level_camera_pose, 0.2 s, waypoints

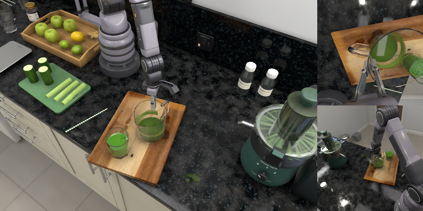R -18 754 639, 1 100 -5, -25 -5 -97, 3. Camera 883, 0 76 64, 100 0 0
R496689410501600495475495403003

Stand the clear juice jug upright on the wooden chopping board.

R496690410501600495475495403000
